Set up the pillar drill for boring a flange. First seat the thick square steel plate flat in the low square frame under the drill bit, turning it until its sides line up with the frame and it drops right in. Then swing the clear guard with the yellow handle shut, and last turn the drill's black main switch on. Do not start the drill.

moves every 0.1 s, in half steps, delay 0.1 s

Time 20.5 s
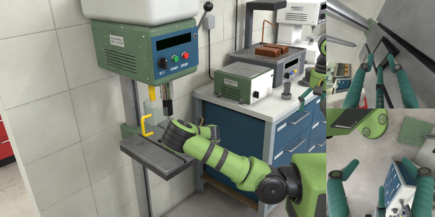C525 R622618475500600500400500507102e683581449 L499673537441545567580545540038e500616445

hold
L500500500
hold
hold
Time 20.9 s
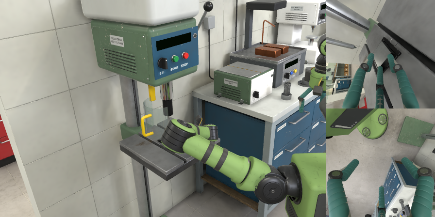C525 R621618475500600500400500507102e683581449 L498673538441545567580545540038e500616446

L502488482503510497500
L505478465504522496500e479504420
L511468445509532492500e485486382
L513466435510538490500e505466369
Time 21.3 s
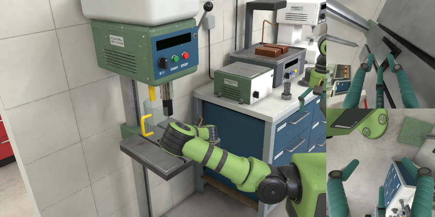C525 R622618476500600500400500507102e683581449 L498671536445545571582544536038e498617440

L515462425514542489500e519462352
L515458417517546489500
L512458411519546488500
L512462411517546486500
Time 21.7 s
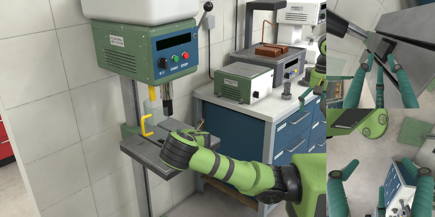C525 R622618475500600500400500507102e683582449 L501664522470540587592536515038e501611408

L511464418517544486500
L506462417520546486500
L495452411523550484500e548548385
L468444403522552479500e551506423
